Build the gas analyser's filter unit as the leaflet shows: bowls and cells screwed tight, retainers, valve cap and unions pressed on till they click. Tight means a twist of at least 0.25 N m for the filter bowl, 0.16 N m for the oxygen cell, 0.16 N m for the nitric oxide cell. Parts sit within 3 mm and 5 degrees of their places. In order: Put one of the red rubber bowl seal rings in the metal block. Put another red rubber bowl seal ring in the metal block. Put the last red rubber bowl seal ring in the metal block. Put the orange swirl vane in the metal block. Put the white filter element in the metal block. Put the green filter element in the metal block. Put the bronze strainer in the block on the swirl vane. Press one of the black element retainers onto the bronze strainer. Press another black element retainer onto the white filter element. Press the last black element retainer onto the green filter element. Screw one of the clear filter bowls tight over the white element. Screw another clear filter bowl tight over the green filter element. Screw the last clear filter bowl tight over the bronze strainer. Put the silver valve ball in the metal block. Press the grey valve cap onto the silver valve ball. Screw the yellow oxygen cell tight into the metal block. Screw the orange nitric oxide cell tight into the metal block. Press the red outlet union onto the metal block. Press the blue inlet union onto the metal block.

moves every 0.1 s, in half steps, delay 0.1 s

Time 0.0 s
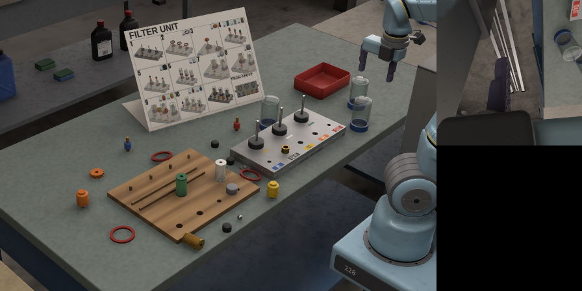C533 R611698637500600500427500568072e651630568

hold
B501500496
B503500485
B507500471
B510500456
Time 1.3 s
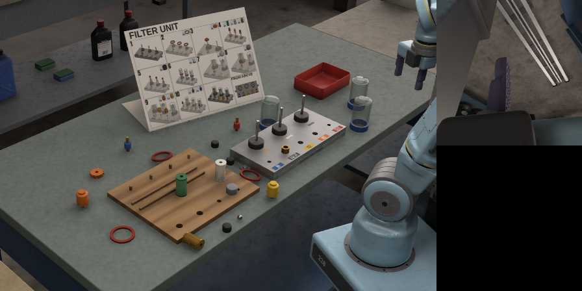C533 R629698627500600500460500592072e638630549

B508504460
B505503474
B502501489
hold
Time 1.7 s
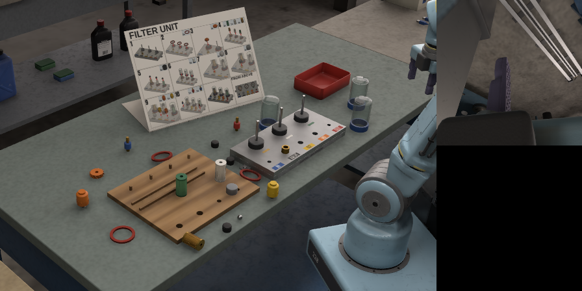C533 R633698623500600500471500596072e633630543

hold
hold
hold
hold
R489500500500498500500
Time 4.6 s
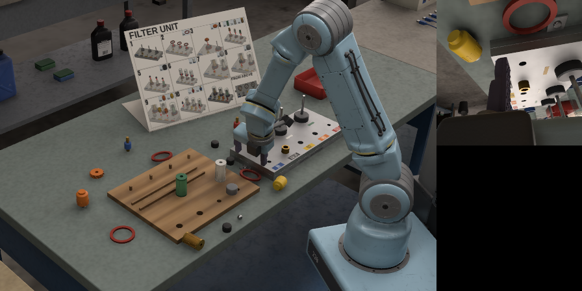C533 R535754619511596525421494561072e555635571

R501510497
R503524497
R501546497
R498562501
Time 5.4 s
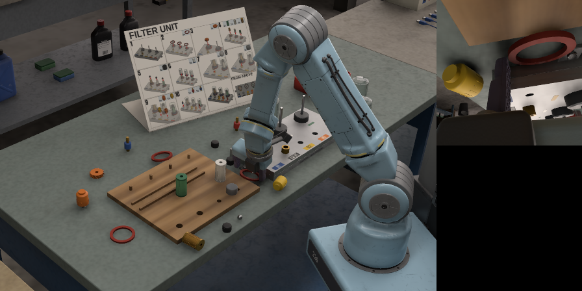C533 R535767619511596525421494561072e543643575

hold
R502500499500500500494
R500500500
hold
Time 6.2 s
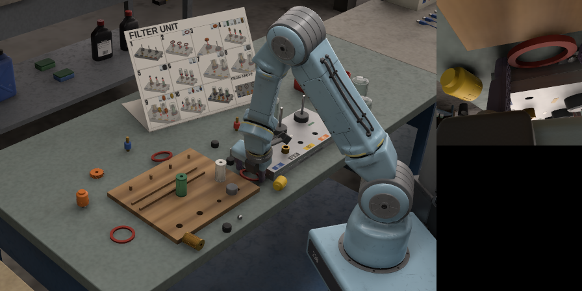C533 R534767619511596525421493561060e543643575

hold
hold
hold
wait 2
R500486500
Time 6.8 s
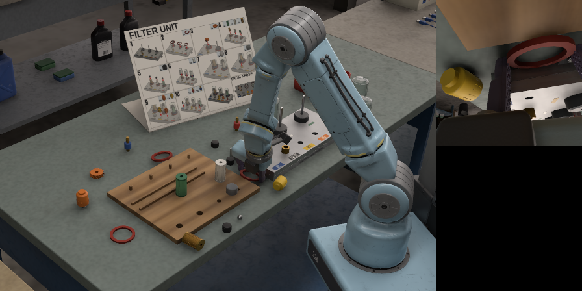C533 R534767619511596525421493561058e543643575

R500468500
R501440502502502499500
R500416506501508497500
R501404519502524495500
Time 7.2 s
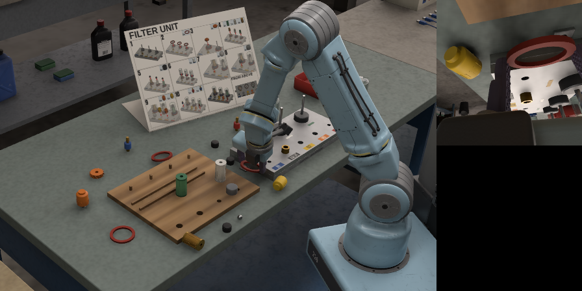C533 R534758619512596525422493562058e549639573

R501406534504544490500
R497420551505566485500
R493440563505580481500
R492468570502588478500
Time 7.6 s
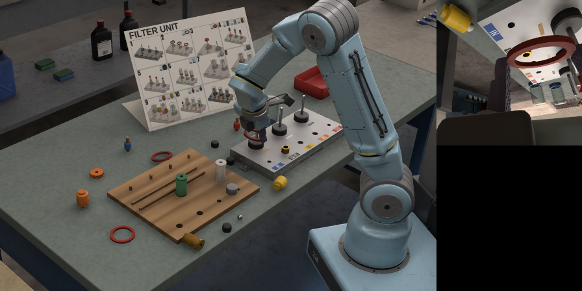C533 R534739627528594520450496586058e557634569

R492490572500588478500
R493500568497578482500
R492502555497562486500
R496512534498540490500
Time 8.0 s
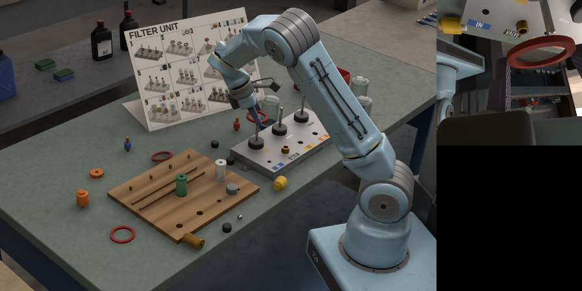C533 R531736642547588497508500600058e540646579

R500528515499518496500
R500554506
R499570503500502500500
R498558501
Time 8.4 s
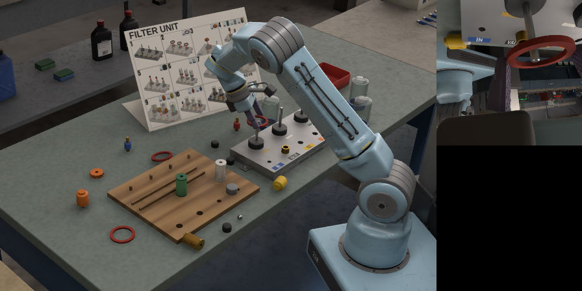C533 R531745645549587489521500598058e534654587

R500534500500500500490
R502514499
hold
hold
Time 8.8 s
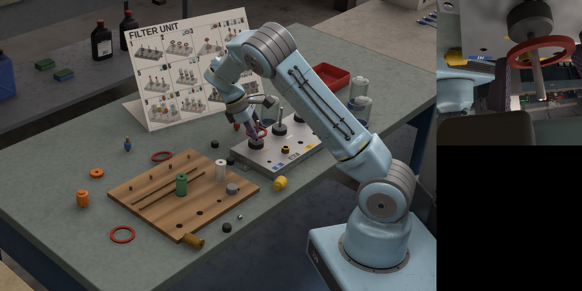C533 R531751645549587489521500598058e531658589

hold
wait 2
R500510496501498502500
R500518494
R500522496
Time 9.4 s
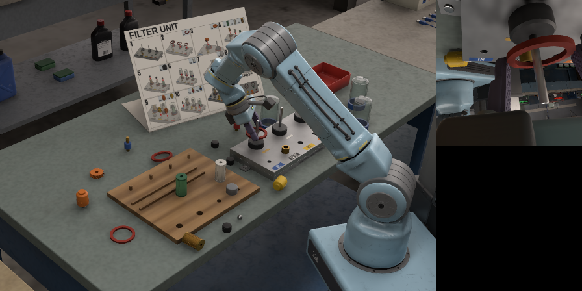C533 R531753645548587490520500598058e531658589

R499522498
R500518500
R500514500
R500514500
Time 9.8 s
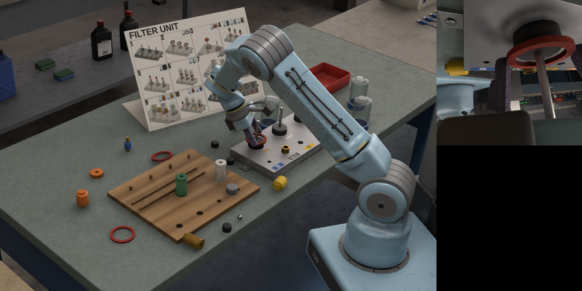C533 R531757644548587490521500598058e529660590

R500516500
R500518500
R500516500
R500510500
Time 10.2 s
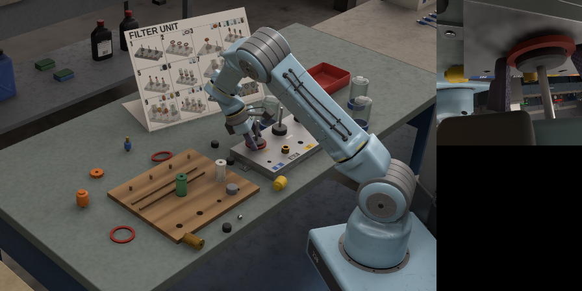C533 R531760644548587490521500598058e528662591

hold
hold
R499502498500500500514
R499500496500500500510
hold
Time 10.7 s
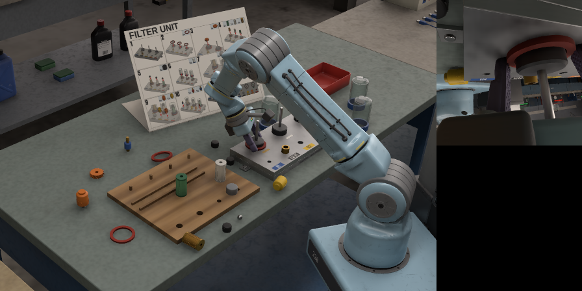C533 R531761644548587490521500598059e528662591

hold
hold
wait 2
R500484500
R500466500500502500504
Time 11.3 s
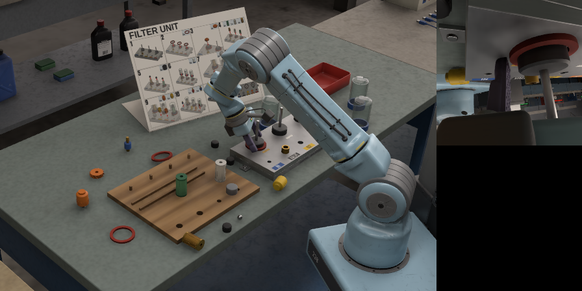C533 R531761644548587490520500598068e528662591

R496456500501502502500
R482458499502506506500
R448474495506516515500
R413492492512526525500
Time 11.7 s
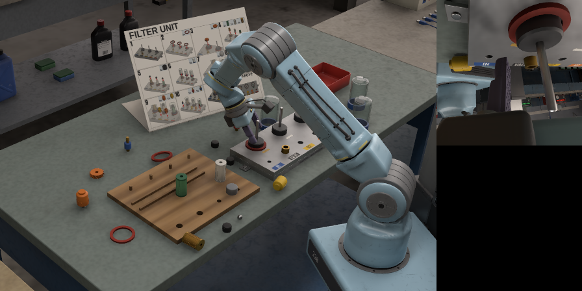C533 R529753644546588489523500597072e531658589

R384502490517536532500e486506480
R368502488521542537500e478510472
R361502491524544538500e473514465
R363502492528544536500
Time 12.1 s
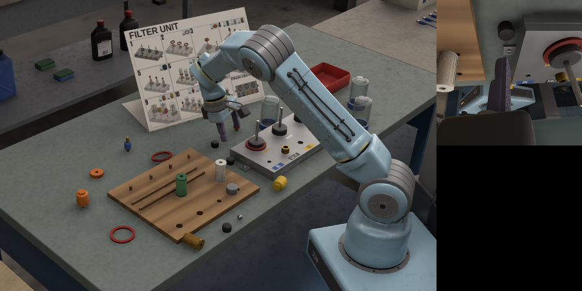C533 R506752641523597492547496588072e528658584

R360502494532544532500
R364502494533544530500
R371508496535542527500
R386514496532536522500
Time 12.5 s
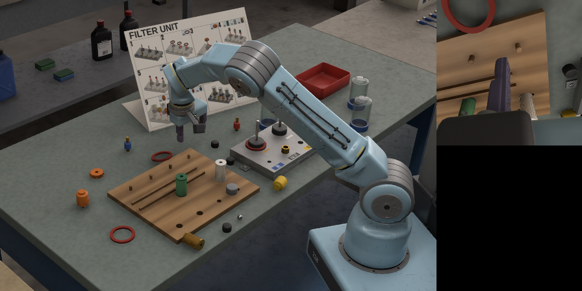C533 R476752639499599510574494567072e520664574

R419524498523526514500
R457528500514514507500
R484518502508506503500
hold
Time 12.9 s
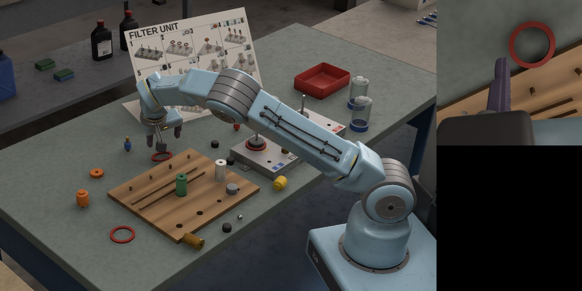C533 R459757638492596528586493550072e511675566

hold
hold
R502508499497500499500
R503520497
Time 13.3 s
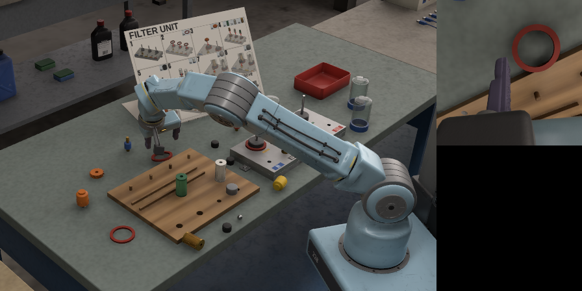C533 R458757638491595530587492550072e511676565

R504538499497500499500
R502548499
R503542501
R503524501
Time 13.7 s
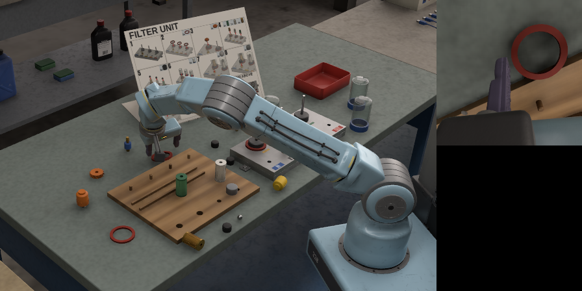C533 R459765638492596528587493550072e509679566

R503510501
hold
hold
R500500500500500500494
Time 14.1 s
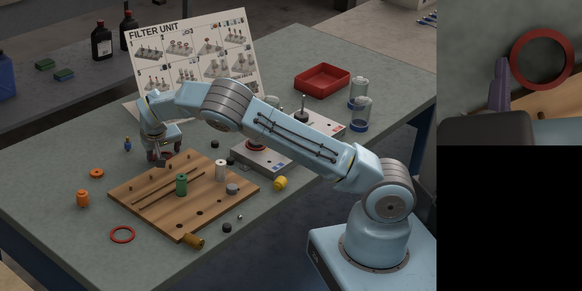C533 R459768638492596528587493550072e509681567

hold
hold
hold
R500500500500500500485
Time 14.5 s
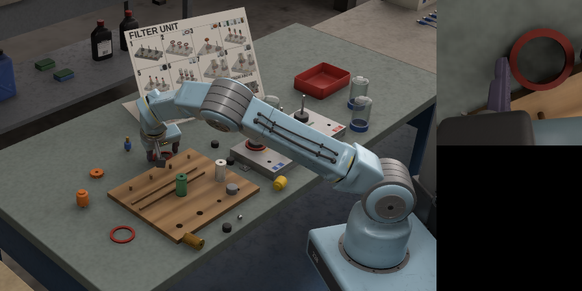C533 R459768638492596528587493550066e509681567

hold
hold
hold
hold
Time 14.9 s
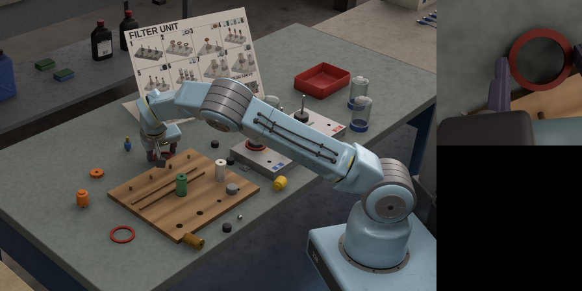C533 R459768638492596528587493550058e509681567

R500500500500500500490
hold
hold
R500484500
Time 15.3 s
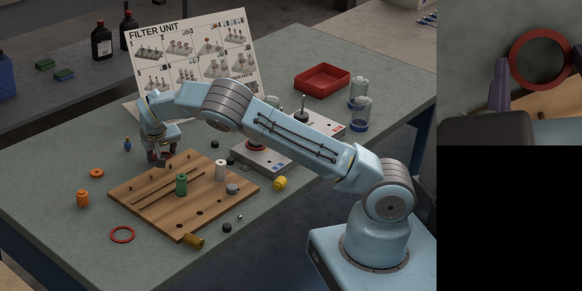C533 R459768638492596528587493550058e509681567

R505464502500502500500e506484489
R525432509501510502500
R548408522503522503500
R581396536506536504500
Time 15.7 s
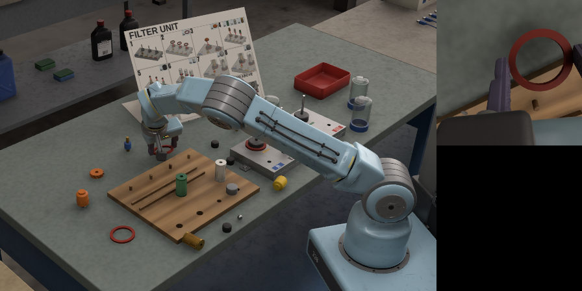C533 R461760639492596528588493547058e510677565

R604406544506544504500
R618426552508550503500
R620456553508552503500
R618482552510552503500e505494502
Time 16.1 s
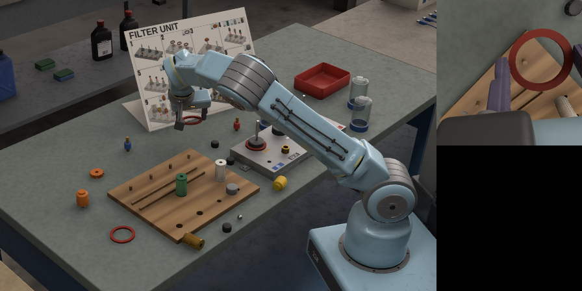C533 R482740649499594535598495517058e518664563

R625494553511552500500e495508509
R625500553511552500500e492514518
R625500553509552501500e492516529
R627500553510552498500
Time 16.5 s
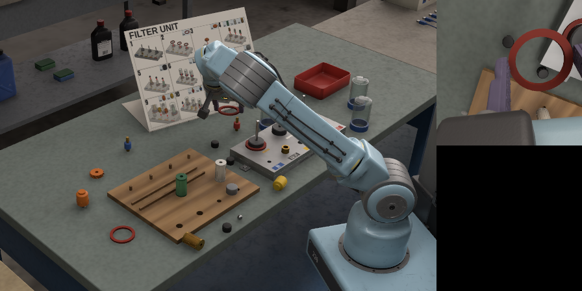C533 R508737660511591540598497479058e519664565

R624502552509550496500
R620500547509548496500
R610502542507544497500
R571514527506528498500
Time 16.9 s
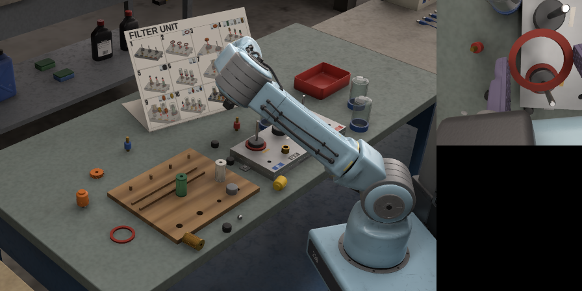C533 R535737672527588539583499444058e517669575

R536530516504516499500
R512556504
R503576501
R500566500
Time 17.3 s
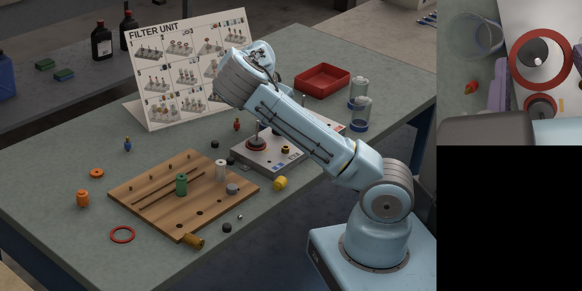C533 R545744676534587537573500432058e515675581

R500538500e490524506
R499518498
hold
hold
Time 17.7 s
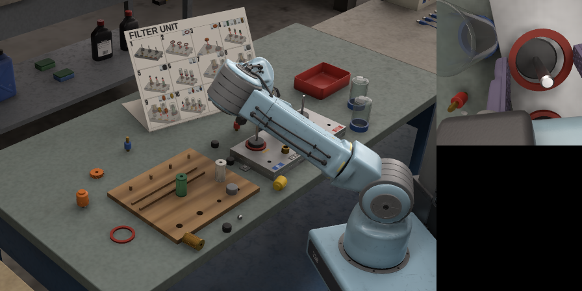C533 R545754677534587537573500432058e513680584

hold
R499506503499500498500
R499512503
R499516503
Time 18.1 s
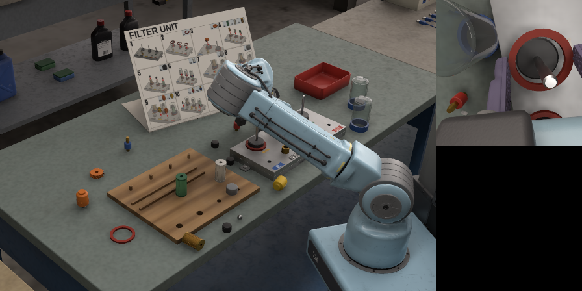C533 R545755677534587536573499432058e512681584

R500512500
R500514500
R500516500
R500518500
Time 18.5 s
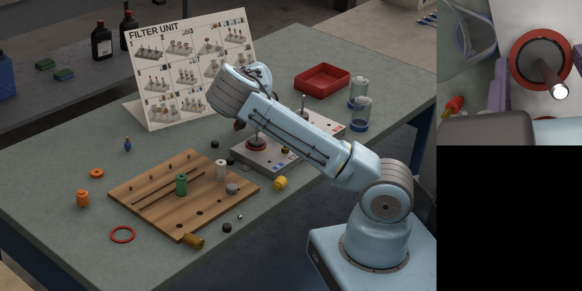C533 R545758677534587536573499432058e512682585

R500516500
R500510500
R500504500
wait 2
R498502501499500498515
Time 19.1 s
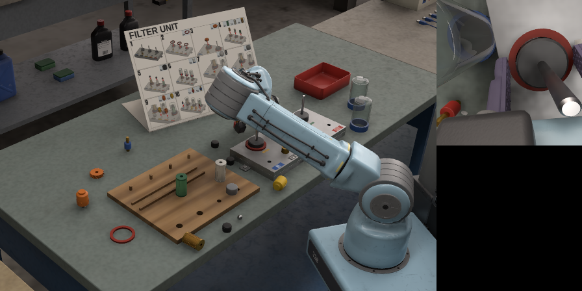C533 R545760677534586537573499432058e511684585

R498500501499500498510
hold
hold
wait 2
R499484503
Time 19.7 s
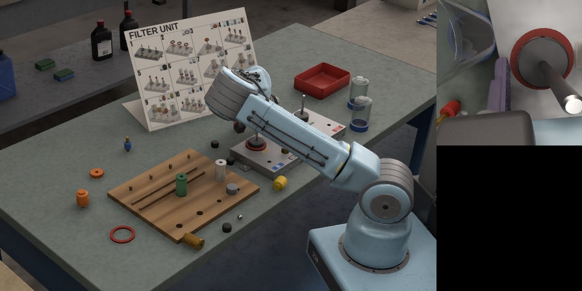C533 R545760677535586536573499432068e511685585

R501464502
R502434499
R499416498501500502504
R496424495499500503500
